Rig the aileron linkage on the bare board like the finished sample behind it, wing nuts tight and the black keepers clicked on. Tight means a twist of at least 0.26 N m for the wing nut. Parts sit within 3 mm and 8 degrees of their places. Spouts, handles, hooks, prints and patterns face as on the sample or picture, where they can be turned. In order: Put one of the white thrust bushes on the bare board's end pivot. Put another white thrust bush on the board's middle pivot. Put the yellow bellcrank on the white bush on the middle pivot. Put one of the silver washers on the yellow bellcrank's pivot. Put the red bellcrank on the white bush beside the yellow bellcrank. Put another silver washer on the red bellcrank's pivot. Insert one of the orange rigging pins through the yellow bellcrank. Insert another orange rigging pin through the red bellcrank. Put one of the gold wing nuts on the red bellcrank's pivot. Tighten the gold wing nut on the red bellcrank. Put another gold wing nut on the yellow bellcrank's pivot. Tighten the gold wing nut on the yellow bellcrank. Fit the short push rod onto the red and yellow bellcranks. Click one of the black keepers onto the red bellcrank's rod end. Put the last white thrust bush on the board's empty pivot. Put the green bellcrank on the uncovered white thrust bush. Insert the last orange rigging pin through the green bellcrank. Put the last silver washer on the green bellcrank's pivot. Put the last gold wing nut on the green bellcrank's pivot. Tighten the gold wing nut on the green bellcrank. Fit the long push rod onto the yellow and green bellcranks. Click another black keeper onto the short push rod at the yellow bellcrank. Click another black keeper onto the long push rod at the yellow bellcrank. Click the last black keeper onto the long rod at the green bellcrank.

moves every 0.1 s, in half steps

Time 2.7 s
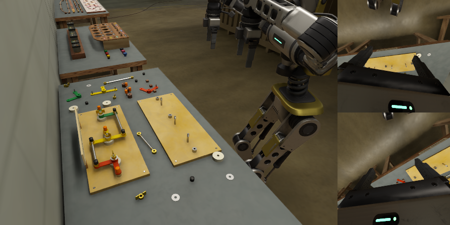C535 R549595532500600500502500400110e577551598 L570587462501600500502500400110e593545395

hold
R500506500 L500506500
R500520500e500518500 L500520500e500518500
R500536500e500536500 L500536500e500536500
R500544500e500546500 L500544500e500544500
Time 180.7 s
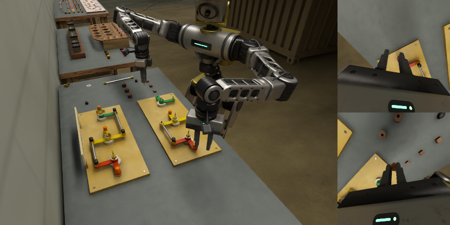C535 R468635512500600500512500599013e434570578 L526635392500600500406500534028e591593421

R581500433
R574500441
R553504457
R530508475
R512524489
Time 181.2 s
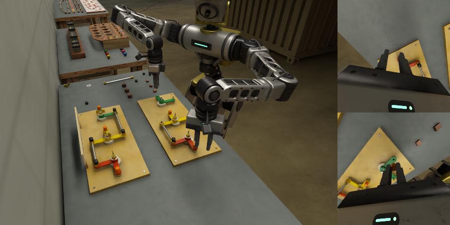C535 R482637501500600500512500599013e437565555 L526635392500600500406500534028e591593421

R503540497
R500536500
R500520500
R500508500
hold
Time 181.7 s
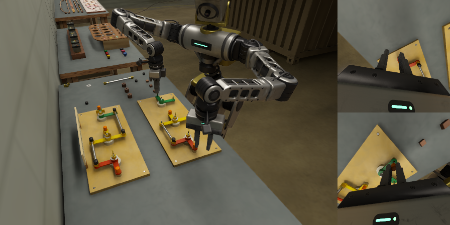C535 R482643501500600500512500599013e437568553 L526635392500600500406500534028e591593421

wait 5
R500502500
R499504502
R501506503
R502508501
R500512500
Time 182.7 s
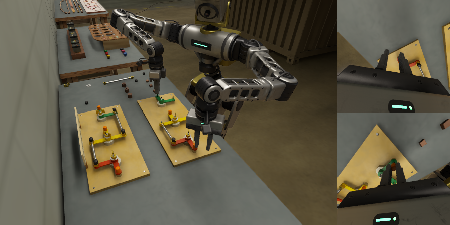C535 R483644501500600500512500599013e437569553 L526635392500600500406500534028e591593421

R500516500
R500520500
R500522500
R500514500
hold
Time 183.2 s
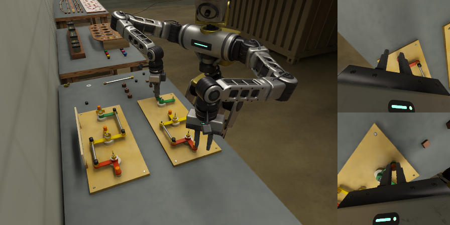C535 R482649501500600500512500599013e436571552 L526635392500600500406500534028e591593421

hold
R500500500500500500515
hold
hold
hold
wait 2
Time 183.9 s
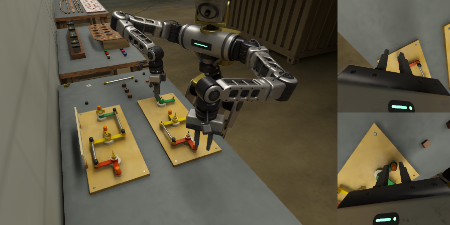C535 R483649501500600500512500599028e436571552 L526635392500600500406500534028e591593421

R500486500
R500472500
R500466500
R497468501e505478510
R488478504
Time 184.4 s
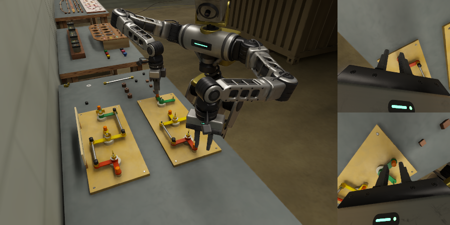C535 R482642501500600500512500599028e437568553 L526635392500600500406500534028e591593421

R475492510500500500512
R450500522
R425500533
R407500539
R400500543
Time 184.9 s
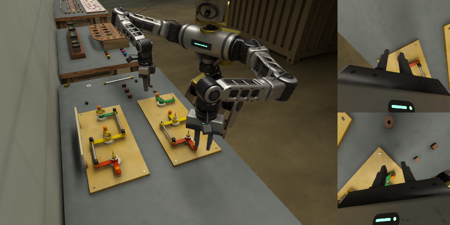C535 R467641507500600500512500599040e434571570 L526635392500600500406500534028e591593421

R398500542
R397500544e506520579
R397500544
R397500544
R397500544
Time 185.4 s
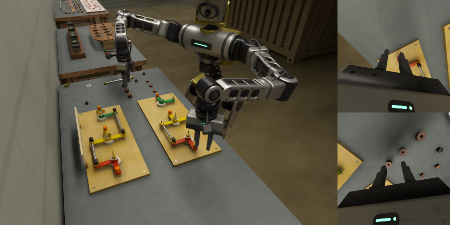C535 R440641519501600500512500599040e435577591 L526635392500600500406500534028e591592421

R397500544
R396500542
R396500542
R398500542e504504512
R397502544e501500503
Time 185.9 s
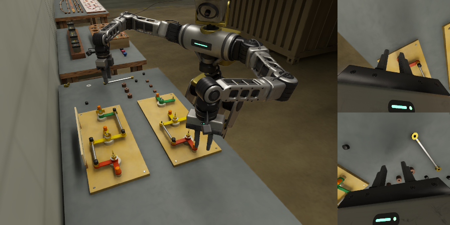C535 R412641531501600500512500599040e437581598 L526635392500600500406500534028e591592421

R398514542e498504495
R400530541e493508485
R405548540e490506475
R413556537
R434544525
